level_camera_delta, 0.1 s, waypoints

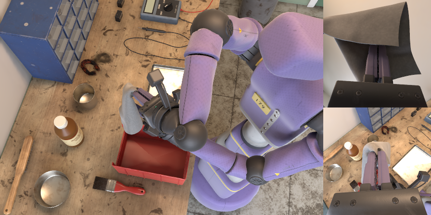R -54 657 305, -58 45 68, 76 0 65, 3. L -77 770 321, -77 -57 29, -51 82 27, 1. Camera 1110, -1 92 39, 100 1 0

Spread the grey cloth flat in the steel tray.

R500499500499500500503 L506505498501500500499
